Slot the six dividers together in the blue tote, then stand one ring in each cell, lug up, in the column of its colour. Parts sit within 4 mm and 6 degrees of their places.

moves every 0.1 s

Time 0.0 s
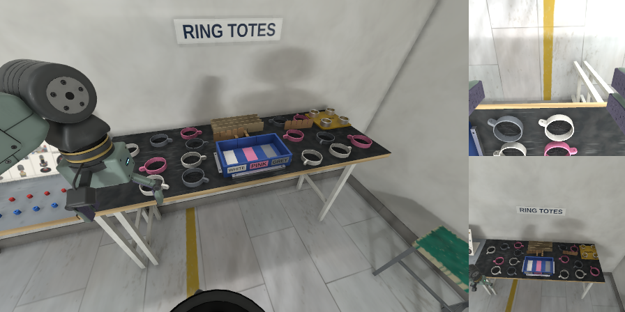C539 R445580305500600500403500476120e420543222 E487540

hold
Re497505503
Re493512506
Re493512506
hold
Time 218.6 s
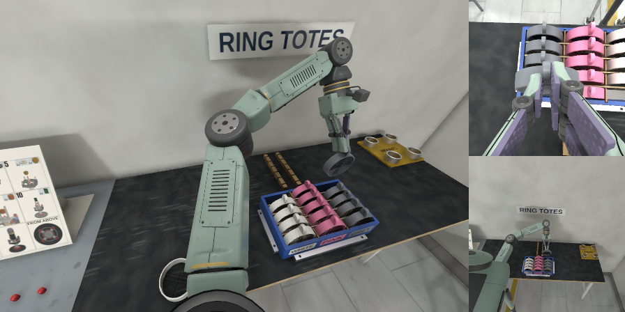C539 R580576356521582447405505470007e499554334 E487540

R514510513492506497500e535504499
R507505506496503499500
hold
hold
hold
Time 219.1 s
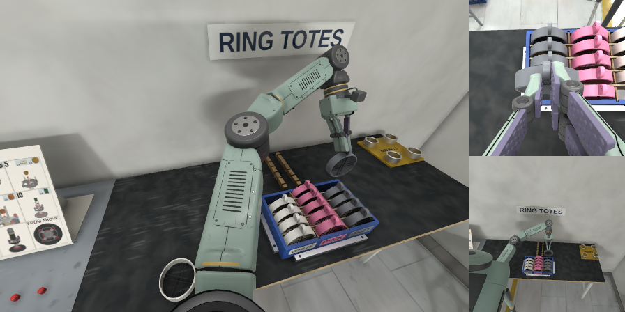C539 R583578359520579442404505474007e509556334 E487540

R500511500
R500524500500501499500
R500536501
R500540501
R500538500
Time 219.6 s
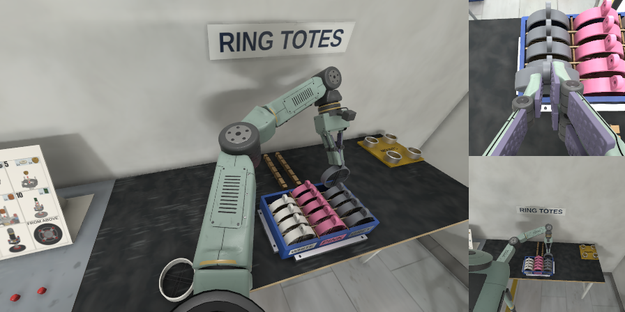C539 R583593359520578441403506474007e505563336 E487540

R500534500
R500528500
R500525500
R500518500
R500512500
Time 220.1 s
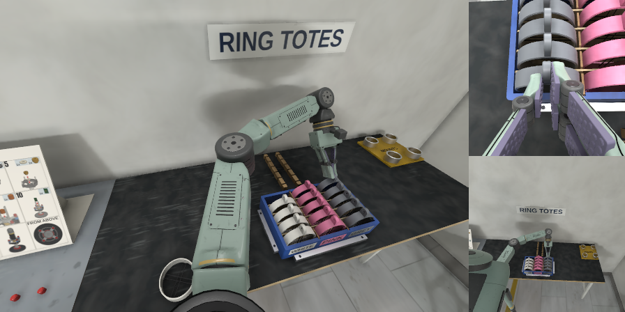C539 R583607359520578441404506474007e502571337 E487540

R500506500
hold
R500501500
hold
hold
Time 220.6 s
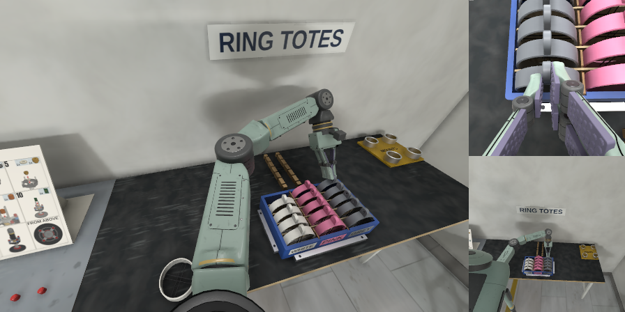C539 R583607359520578441404506474007e502572337 E487540

hold
hold
hold
R500501500501500500519
hold
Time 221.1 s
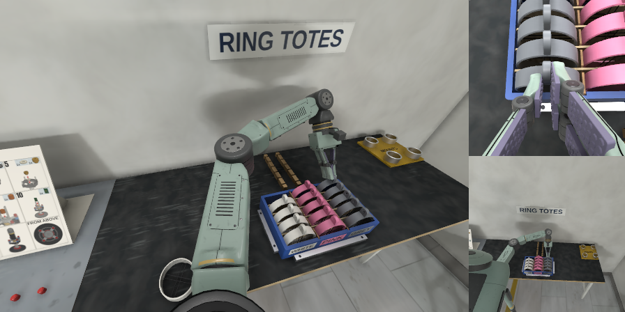C539 R583608359520579442404506474009e502572337 E487540

hold
hold
hold
hold
hold
R500494500
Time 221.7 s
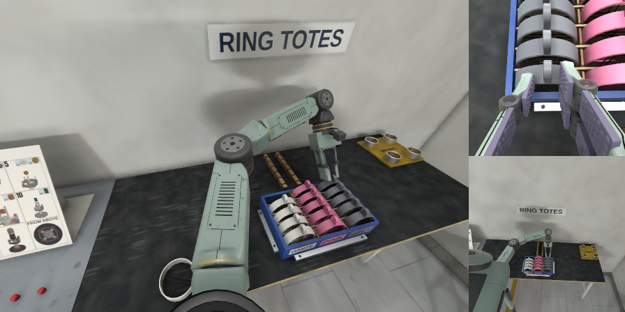C539 R583608359520579442404506474026e501572337 E487540

R500486500
R498476497501499500500
R494467494504497501500
R486468486510492503500e464470495
R478477477515487506500e445466490
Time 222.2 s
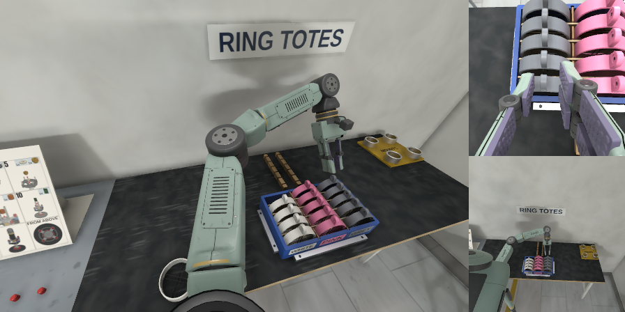C539 R580595356522584450405506469026e494563336 E487540

R473488472518484508500
R472492470518483509500
R474495472516485508500
R477497477513487508500e473483486
R483497483510490507500e485495493
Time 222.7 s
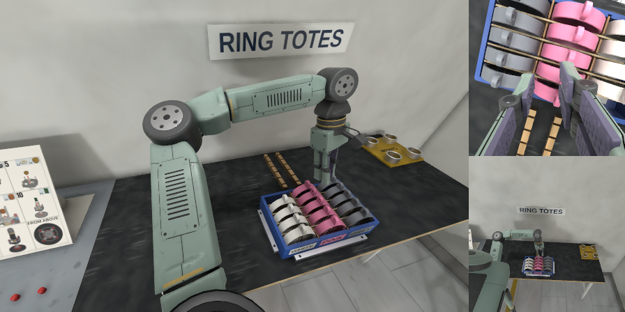C539 R567590341517597484416506446026e471547327 E487540

R488498488506493505500e492500497
R494499494503496503500e497500499
hold
hold
hold
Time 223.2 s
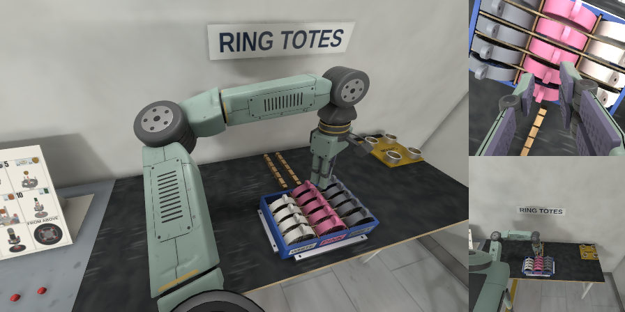C539 R564590338513599491420505440026e468546326 E487540

B500502500
B500508500
B500515500
B499522500
B499529500
